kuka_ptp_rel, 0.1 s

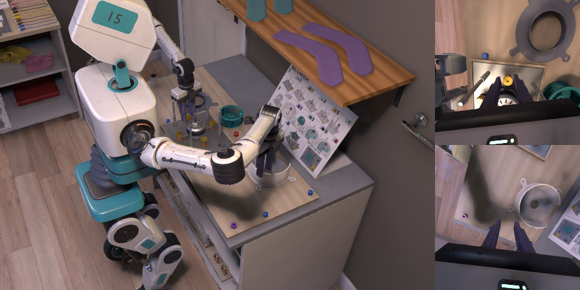R joints 123 59 -124 103 -75 82 112, 448 -330 946, 0 0 -100, 96 28 0, 37. L joints 111 40 -122 122 -85 67 1, 369 162 862, 0 0 -100, 97 24 0, 37. Torso joints 332. Base. Camera -227 -1247 2142, 34 64 -69, 89 -46 0

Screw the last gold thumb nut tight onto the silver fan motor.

R: PTP_REL {A1 0.01, A2 -0.06, A3 0.01, A4 0.00, A5 0.01, A6 0.01, A7 0.05}
L: PTP_REL {A1 -0.05, A2 0.05, A3 -0.01, A4 -0.10, A5 0.02, A6 -0.04, A7 12.36}
